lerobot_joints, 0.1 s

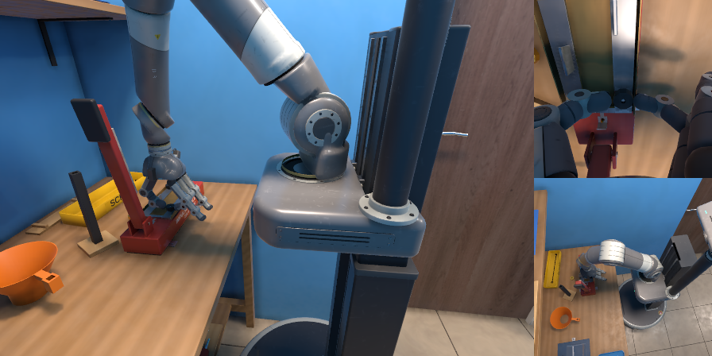R joints -16 34 -35 127 31 35 124, 462 -111 78, 0 0 -100, -100 6 0, 27, tips 0 -27 157, 30 108 170, 0 24 160, -30 111 168. Torso joints 811. Base. Camera 85 561 511, 11 -90 -43, -99 -12 -1
{"j1.pos": -15.6, "j2.pos": 33.8, "j3.pos": -35.0, "j4.pos": 127.4, "j5.pos": 31.3, "j6.pos": 34.6, "j7.pos": 124.0, "grip.pos": 18, "thumb_x.pos": 0.0, "thumb_y.pos": -26.9, "thumb_z.pos": 157.1, "index_x.pos": 30.3, "index_y.pos": 108.0, "index_z.pos": 170.2, "middle_x.pos": 0.0, "middle_y.pos": 23.6, "middle_z.pos": 160.0, "ring_x.pos": -30.3, "ring_y.pos": 111.2, "ring_z.pos": 168.0, "t1.pos": 810.7, "forward.pos": 0.0, "left.pos": 0.0, "turn_left.pos": 0.0}

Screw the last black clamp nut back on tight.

{"j1.pos": -9.7, "j2.pos": 31.7, "j3.pos": -28.4, "j4.pos": 127.3, "j5.pos": 24.5, "j6.pos": 32.4, "j7.pos": 103.7, "grip.pos": 17, "thumb_x.pos": 0.0, "thumb_y.pos": -23.9, "thumb_z.pos": 158.1, "index_x.pos": 30.3, "index_y.pos": 123.6, "index_z.pos": 158.0, "middle_x.pos": 0.0, "middle_y.pos": 21.5, "middle_z.pos": 160.0, "ring_x.pos": -30.3, "ring_y.pos": 121.2, "ring_z.pos": 160.0, "t1.pos": 810.7, "forward.pos": -0.1, "left.pos": 0.0, "turn_left.pos": 0.0}
